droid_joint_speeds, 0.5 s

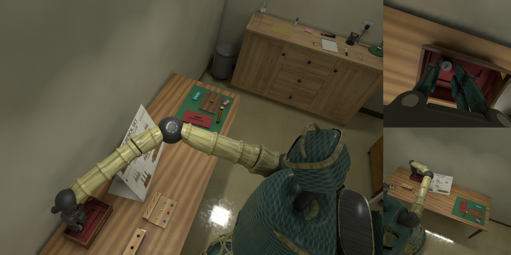R joints 100 -3 63 64 111 71 62, 842 219 71, 1 0 -100, -2 -100 0, 31. Torso joints 607. Base. Camera 351 550 1315, 14 -65 -74, -93 -34 13

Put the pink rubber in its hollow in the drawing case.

[0.27, 0.31, 0.02, 0.69, -0.04, -0.05, 0.19, 0.73, 0.000, 0.000, 0.000, 0.000]
